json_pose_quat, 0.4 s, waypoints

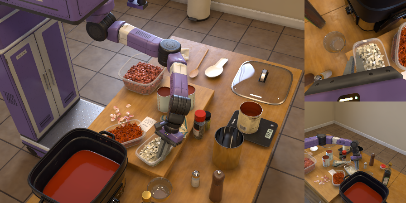R 840 -394 106, -15 -35 -92, -97 24 7, 9. Camera 1299 -1213 1329, -37 62 -69, 88 48 -4
{"arm": {"position": [0.840, -0.394, 0.106], "rotation": [0.172, 0.609, -0.768, 0.093], "gripper": 0.009}}

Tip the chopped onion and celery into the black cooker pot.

{"arm": {"position": [0.854, -0.436, 0.130], "rotation": [0.164, 0.676, -0.710, 0.106], "gripper": 0.000}}
